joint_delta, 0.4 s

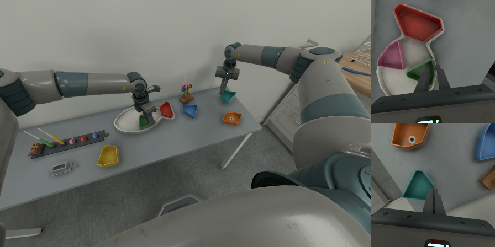R joints 90 51 -102 71 -86 78 -125, 694 -471 68, 0 0 -100, 58 82 0, 2. L joints 93 16 -110 92 -88 71 12, 609 27 46, 0 0 -100, -89 -45 0, 22. Torso joints 689. Base. Camera 128 -26 606, 58 -19 -79, -32 -95 0

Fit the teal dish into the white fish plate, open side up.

R561493492562516541741498 L552559510589525526649500 T498 B500500500
